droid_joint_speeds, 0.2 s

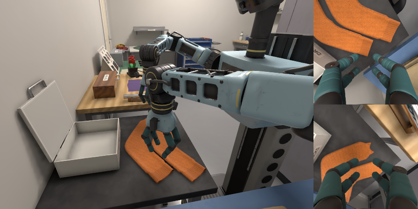R joints 120 47 -111 113 -71 84 18, 426 -165 938, 0 0 -100, -72 -69 0, 30, tips 19 -23 131, 19 23 131, -19 23 131, -19 -23 131. L joints 118 46 -111 111 108 -83 18, 437 164 927, 0 0 -100, -74 67 0, 30, tips 19 23 131, 19 -23 131, -19 -23 131, -19 23 131. Torso joints 599. Base. Camera 516 534 1267, -15 -88 -45, -99 17 0

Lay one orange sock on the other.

[-0.26, -0.04, -0.08, 0.00, -0.28, -0.19, -0.69, 0.73, 0.000, 0.000, 0.000, 0.000, 0.000, 0.000, 0.000, 0.000, 0.000, 0.000, 0.000, 0.000, -0.16, 0.02, -0.08, 0.13, -0.19, 0.16, -0.64, 0.74, 0.000, 0.000, 0.000, 0.000, 0.000, 0.000, 0.000, 0.000, 0.000, 0.000, 0.000, 0.000, -0.001, 0.000, 0.000, 0.00]
